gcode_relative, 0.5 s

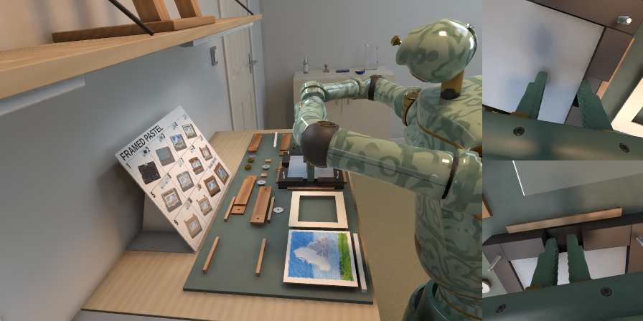R 438 -359 41, 5 3 -100, -100 -5 -5, 13. L 437 -187 43, 2 -13 -99, -6 99 -13, 39. Base. Camera 417 807 531, 21 -89 -40, -98 -19 -10

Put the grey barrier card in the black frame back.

T1 G91 G1 X-0.8 Y-0.4 Z-7.6 A0.2 B-0.1 C0.1 S12.3
T2 G91 G1 X-1.3 Y-0.7 Z-7.3 A0.3 B-0.2 C-0.1 S34.9
